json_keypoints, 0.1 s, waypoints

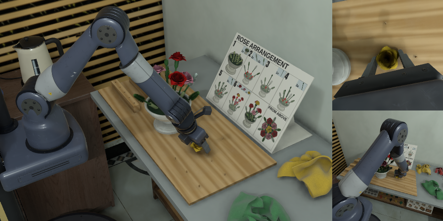R 525 -235 851, 41 9 -91, 22 -98 0, 61. Base. Camera -77 -1223 1841, 35 73 -58, 88 -47 -6
{"arm": {"points": [475.2, -246.1, 959.5, 516.2, -195.7, 850.8, 533.7, -274.3, 850.8]}, "base": [0.0, 0.0, 0.000]}

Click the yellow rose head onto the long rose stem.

{"arm": {"points": [475.4, -245.8, 999.6, 517.3, -200.2, 890.8, 532.6, -269.7, 890.9]}, "base": [0.1, 0.0, 0.000]}
